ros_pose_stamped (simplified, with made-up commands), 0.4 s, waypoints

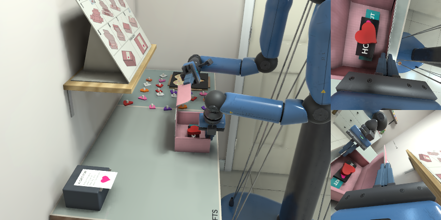R 419 -87 211, 17 98 -7, 39 0 92, 2. L 326 53 45, 0 -42 -91, -100 1 -1, 7. Base. Camera 443 1093 704, 5 -88 -47, -100 -6 1
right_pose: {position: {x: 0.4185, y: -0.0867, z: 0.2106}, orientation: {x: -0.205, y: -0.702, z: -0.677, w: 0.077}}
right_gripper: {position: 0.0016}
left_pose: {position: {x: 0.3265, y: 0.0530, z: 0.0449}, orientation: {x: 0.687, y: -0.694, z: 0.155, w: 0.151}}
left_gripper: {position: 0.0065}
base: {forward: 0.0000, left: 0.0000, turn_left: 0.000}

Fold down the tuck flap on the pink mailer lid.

right_pose: {position: {x: 0.4191, y: -0.0868, z: 0.2103}, orientation: {x: -0.211, y: -0.702, z: -0.675, w: 0.082}}
right_gripper: {position: 0.0273}
left_pose: {position: {x: 0.3259, y: 0.0532, z: 0.0406}, orientation: {x: 0.686, y: -0.694, z: 0.154, w: 0.155}}
left_gripper: {position: 0.0000}
